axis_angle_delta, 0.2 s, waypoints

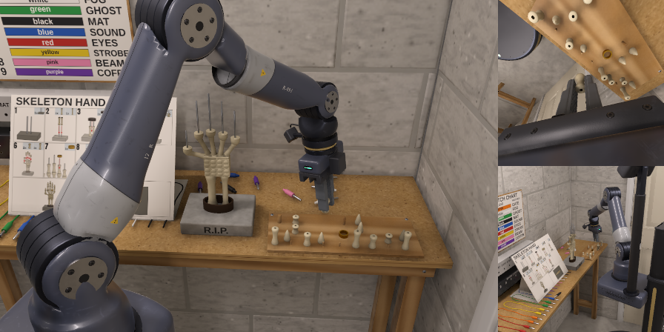R 466 -307 131, -5 -17 -98, 96 -28 0, 14. Base. Camera -329 -404 674, 82 28 -50, 31 -95 -1

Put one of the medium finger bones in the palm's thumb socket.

position: -1.0 3.7 3.5; rotation: 0.14 0.11 0.98 3.0; gripper: 0.0
base: 0.0 0.0 0.0
